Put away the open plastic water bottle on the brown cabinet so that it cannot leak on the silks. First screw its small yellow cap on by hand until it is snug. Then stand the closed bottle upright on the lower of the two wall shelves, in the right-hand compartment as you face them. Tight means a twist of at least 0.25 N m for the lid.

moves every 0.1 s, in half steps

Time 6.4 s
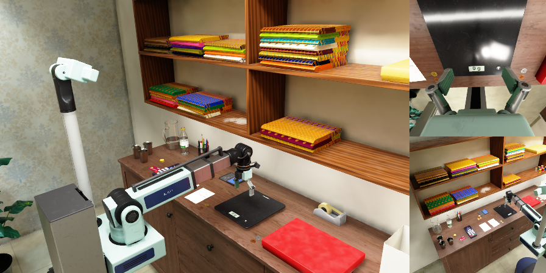C521 R537724634500600500561500420096e516670621

hold
B500505500
B500518500
B500534500
B500547501
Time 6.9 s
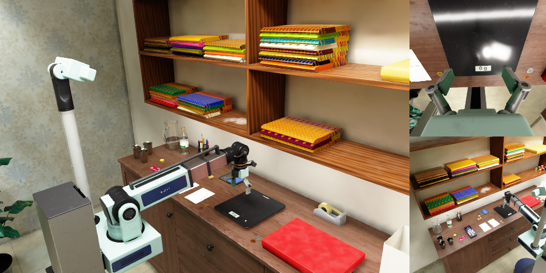C521 R532724641500600500561500420096e513670626

B499552501
B499548501
B500537500
B501521500
hold
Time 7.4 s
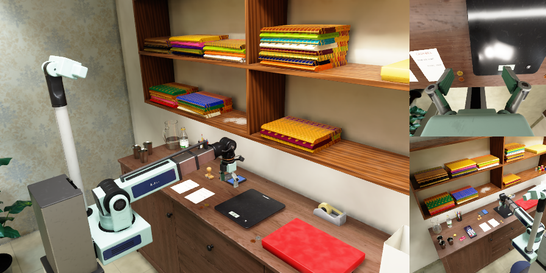C521 R520724657500600500561500421096e499670644

hold
hold
hold
hold
hold
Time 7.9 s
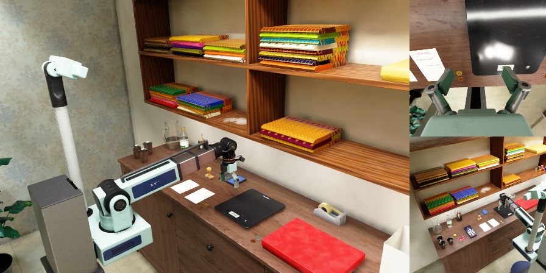C521 R521724656500600500561500421096e499670643

R496500507501500499500
R491500519503498497500
R483500536504496496500
R475500550507494493500
R465502572508494488500
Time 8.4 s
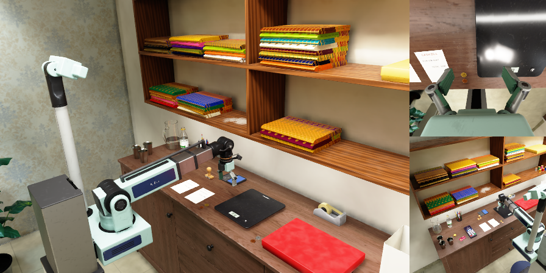C521 R518724663503600503563500422096e496670646

R456502588510492487500
R448502605512490484500
R443500616515488484500
R439500624516488483500
R436500626518488484500
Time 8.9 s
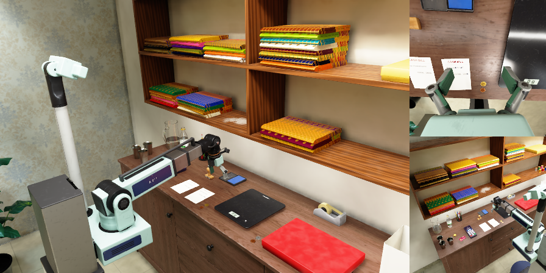C521 R506725686514598512568499427096e482671660

R436502626518488484500
R436500626518488484500
R437500628518488484500
R437502628518488484500
R436502626519488485500
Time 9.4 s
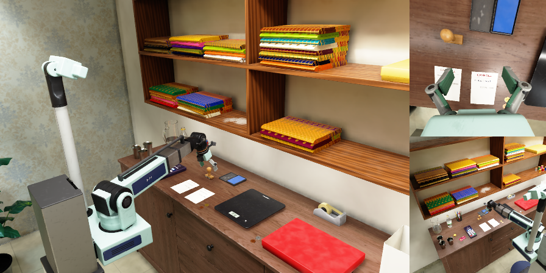C521 R493725713524594526574499433096e466673676

R436502626519488485500
R436500626519488485500
R436500626519486485500
R436500626519486485500
R437502625521486487500
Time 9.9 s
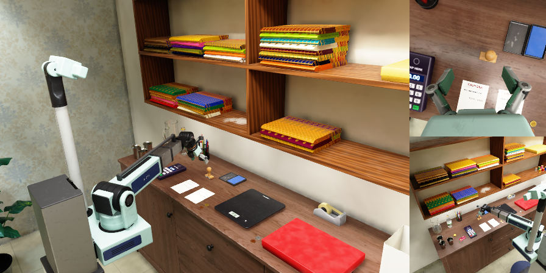C521 R480725739531586540580499440096e452677692

R436502626521488487500
R436502626521488487500
R436500626521488487500
R436500626521488487500
R436502626522488488500
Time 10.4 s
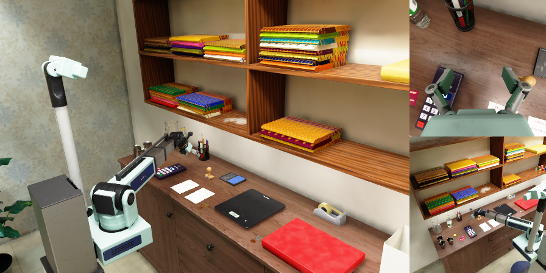C521 R466725766535576555585500447096e439682709

R436502626522488488500
R436502626522486488500
R436502626522486488500
R434502625521486489500
R436500624522488491500
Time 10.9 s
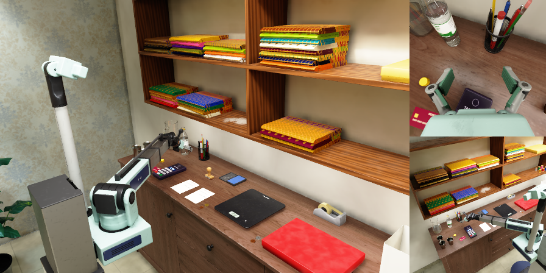C521 R453726793535563569589500455096e428688727

R438500618520488491500
R444502609520490491500
R453502591515490492500
R461500573514492494500
R472498553511494497500
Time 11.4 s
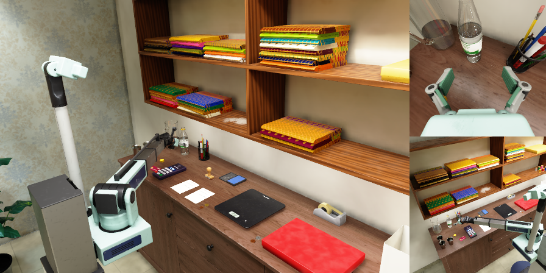C521 R442726813533552579592500461096e419694743

R481500537
R489500520504498498500
hold
R499500501
hold
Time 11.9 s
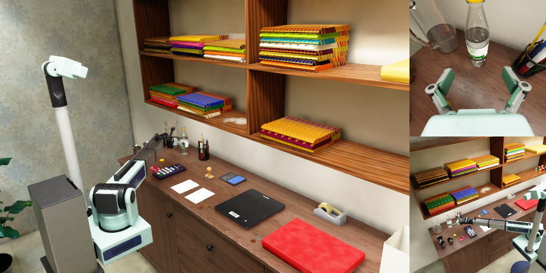C521 R440726817533550580593500462096e418696747

hold
R506502511
R511504527
R521510553
R529514574
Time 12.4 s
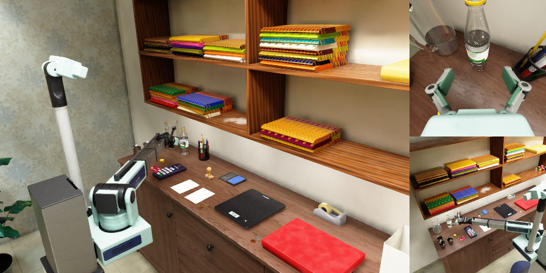C521 R442727822533550580593500462096e419696750

R537514589
R538514594500500500491
R535510585
R529508571500500500488
R521504550
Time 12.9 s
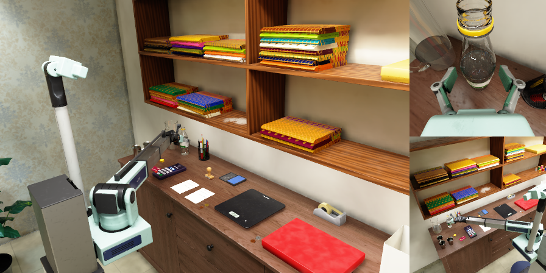C521 R450729840533550580593500462084e426699768

R515502534
R508500518
hold
hold
R500500500500500500475
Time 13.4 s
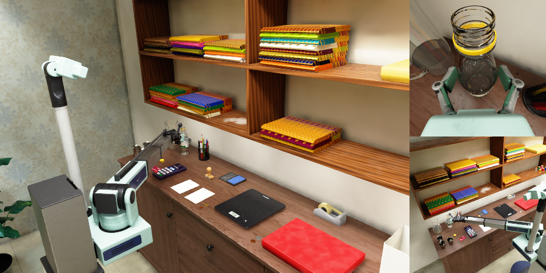C521 R451729843533550580593500462084e428699773

hold
R500500500
hold
hold
hold
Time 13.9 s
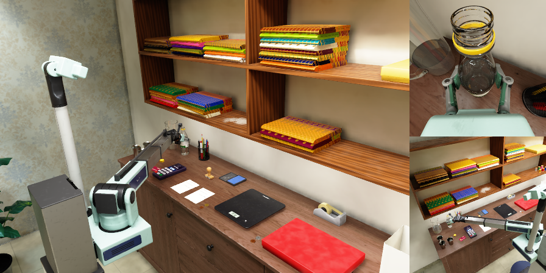C521 R451729843533550580593500462062e428699773

R500500500500500500497
hold
hold
R499494499
R500486497
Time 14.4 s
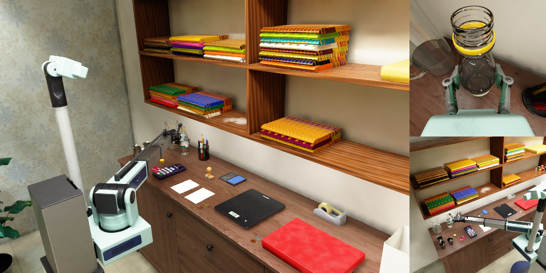C521 R451729843533550580593500462062e428699773

R500470492
R499456483
R498448465500504500500
R497446448500506500500
R494450425500508500500
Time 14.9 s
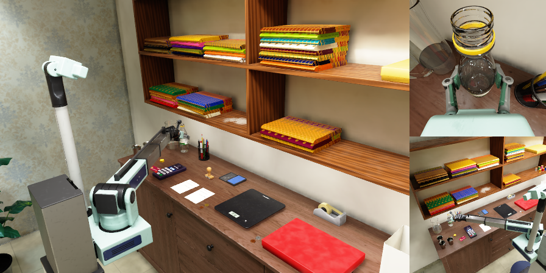C521 R451722838534550580592500461062e427692768

R494458407500510500500
R494468390500512500500
R494472381500514500500
R493478376500514500500
R493480373500514500500
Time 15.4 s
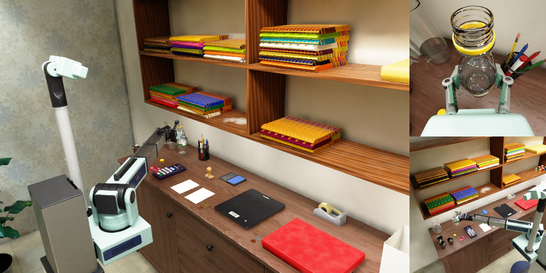C521 R449714814541550576588500452062e422686748

R493484373500514500500
R493486373500514500500
R493488373500514500500
R493490373500514500500
R493488373500514500500
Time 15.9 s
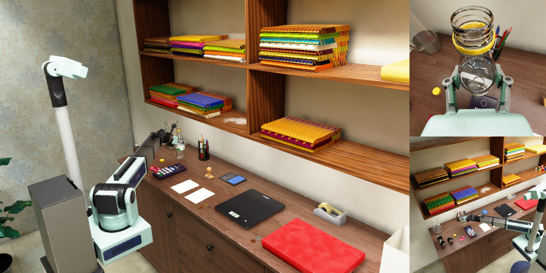C521 R448712787549550571583500444062e416684724

R492488374500514500500
R492490374500514500500
R492492374500514500500
R489500377500514500500
R489510383500514500500
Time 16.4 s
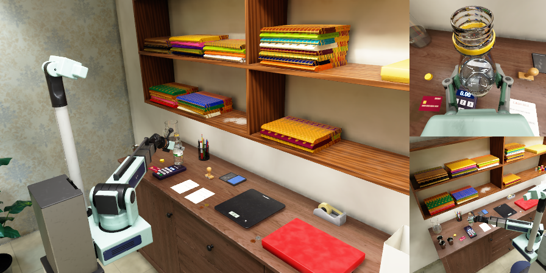C521 R446711760555550566577500436062e411682700

R487524394500514500500
R487538408500512500500
R487552430500510500500
R488562445500508500500
R492562465500506500500
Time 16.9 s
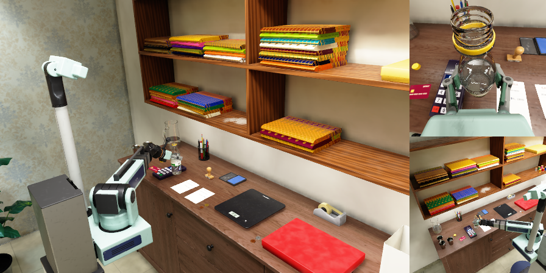C521 R443721744561550562571500430062e406690685

R494556478
R497544489
R500532494
R500520497
R499512499
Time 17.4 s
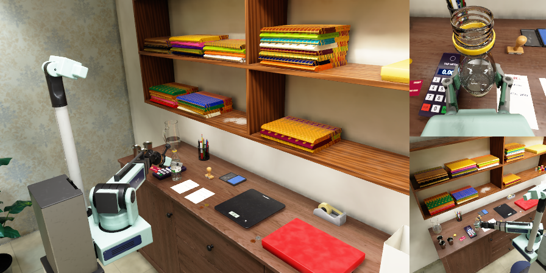C521 R443729742561550561571500429062e405697682

R499504499
hold
hold
R500498500
hold
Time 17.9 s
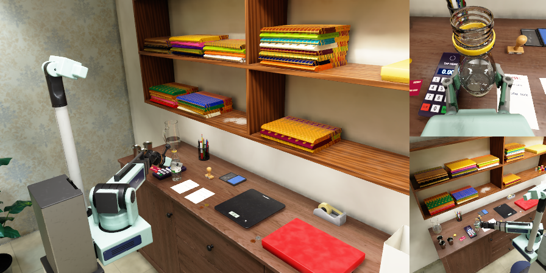C521 R443729742561550561571500429062e405698682

hold
hold
R500500500500500500530
hold
hold
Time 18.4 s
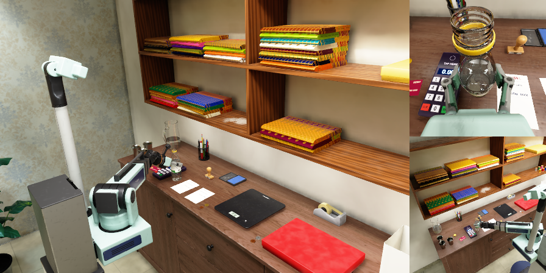C521 R443729742561550561571500429065e405698682

hold
hold
hold
hold
hold
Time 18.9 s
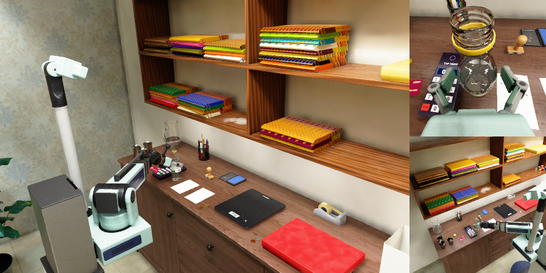C521 R443729742561550561571500429092e405698682

R494498495
R490496488
R478490477
R468484467499498501495
R451482456496494504500
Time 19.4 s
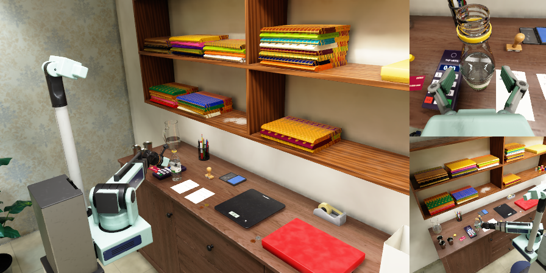C521 R439727738561551561571500430092e402696679

R436482448493490507487
R426484450488482510500
R420488460485476513490
R422496484478466518500
R425504512474460519494
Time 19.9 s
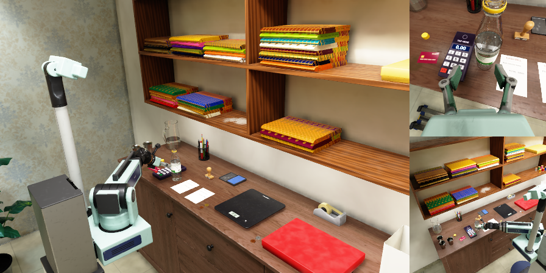C521 R424725730546562564581500442067e396689669

R435508546469452518500
R444512574468446517496
R455512598466442515500
R462512613465442514496
R467512623465442508500
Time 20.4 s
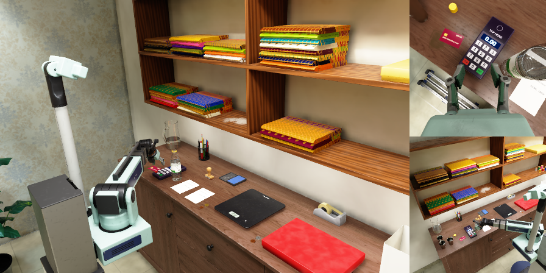C521 R413727747514580558597500477055e401683686

R468510624465440505497
R471512624465440502500
R477512624465440500500
R481512625465442497500
R488510626464442494500
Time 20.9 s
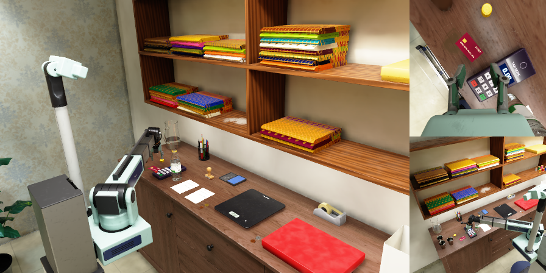C521 R408730773493593536598500520052e408678724

R494510626466442490500
R499510626466442487497
R505514623468444484500
R508516617471446484500
R509520604477452484500
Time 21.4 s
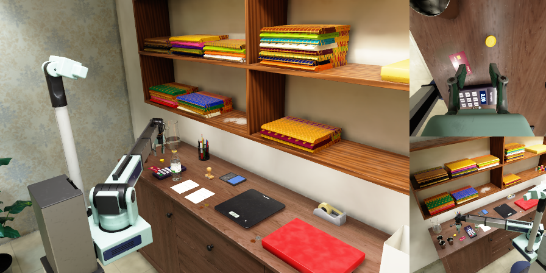C521 R408733799493599510582500558049e409677765

R507522589481460485500
R505522568487470488500
R504522551490478490500
R502520530494486495500
R502516516
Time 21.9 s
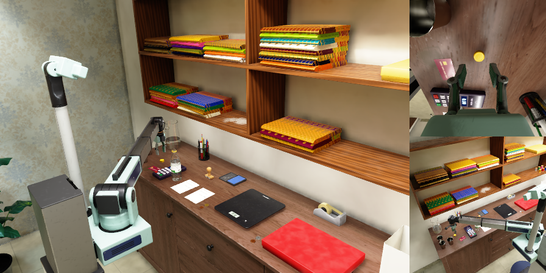C521 R409737812500600500569500572049e407680786

R502510504
hold
hold
hold
R500510500
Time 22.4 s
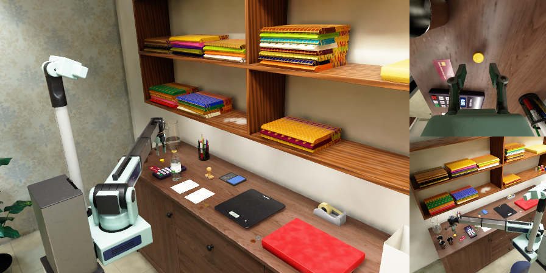C521 R409738812500600500569500573049e407681787

R501524501
R501544501
R501556501500500500495
R501560501
R500554500500500500494
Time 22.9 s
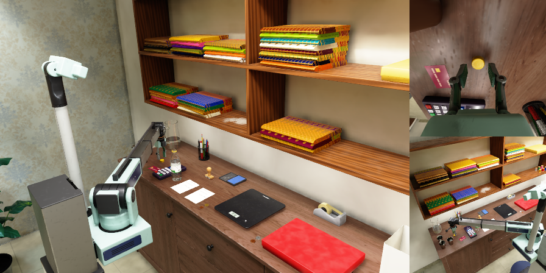C521 R410748812500600500569500573043e407689787

R501540501
R500526500
R500514500
hold
hold
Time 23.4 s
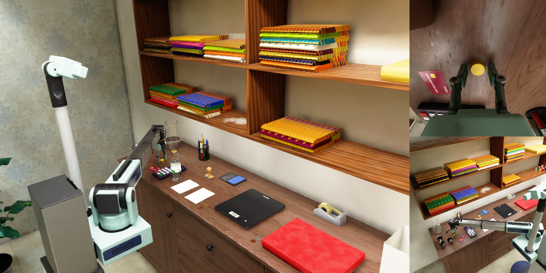C521 R410752812500600500569500573043e407694787

R500500500500500500472
hold
hold
hold
hold
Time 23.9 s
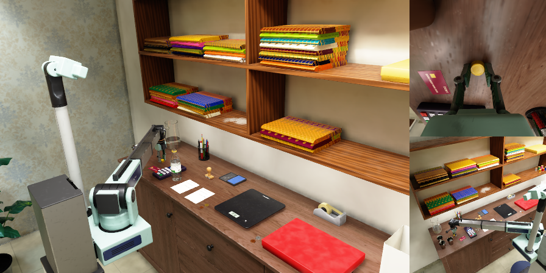C521 R410752812500600500569500573030e407694787

hold
R500492500
R500484500
R501470496499496499500
R502458489499492499500
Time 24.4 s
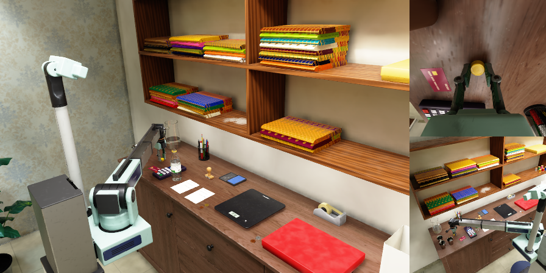C521 R410749812500600500568500573030e407692787

R506444476497486497500
R510434463496478496500
R515422446496468493500
R521418431494460492500
R524416416494450489500
